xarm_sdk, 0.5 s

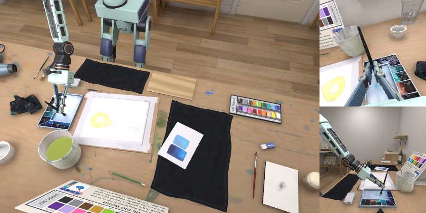R 749 -9 78, 78 10 -61, 12 -99 -1, 8. Base. Camera 1142 615 936, -52 -17 -84, -28 96 -2
arm.set_servo_cartesian([749.3, -9.2, 77.7, -179.3, -52.2, 6.5])
arm.set_gripper_position(51)
base.move(0.0, 0.0, 0.0)

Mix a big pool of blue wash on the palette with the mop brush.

arm.set_servo_cartesian([756.8, -22.5, 73.1, -179.3, -52.0, 6.5])
arm.set_gripper_position(1)
base.move(0.0, -0.1, 0.0)
